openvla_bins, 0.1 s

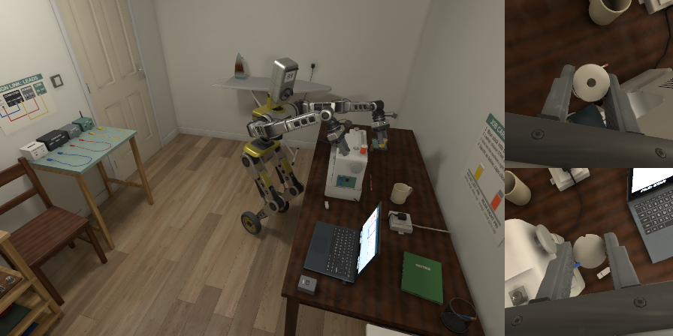R 452 -79 1360, 51 84 21, -53 49 -69, 32. L 760 -154 1633, 23 97 9, -81 24 -54, 30. Base. Camera 1090, -3 -82 -57

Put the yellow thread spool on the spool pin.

128 128 128 128 128 128 0 115 123 116 131 134 129 1 128 128 128
